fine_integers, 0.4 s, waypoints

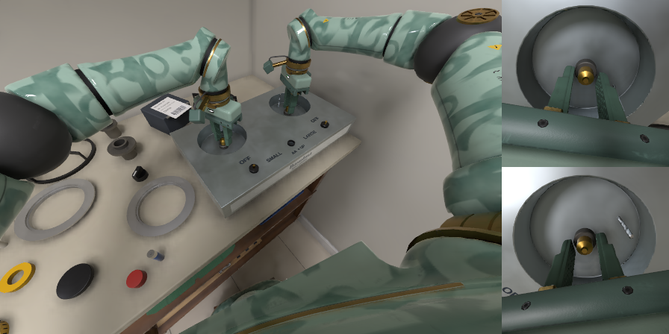R 609 -349 61, -1 1 -100, 99 -11 -1, 28. L 539 -90 65, -1 1 -100, 81 58 0, 28. Base. Camera 178 -28 405, 55 -23 -80, -38 -93 0
60885,-34941,6074,-23282,-20912,34,2775,53942,-8967,6488,-14319,-27863,-31,2768,0,0,0

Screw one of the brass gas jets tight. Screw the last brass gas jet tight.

60933,-34940,6144,-22872,-21336,38,875,53967,-8981,6424,-13428,-28294,5,868,-2,5,3
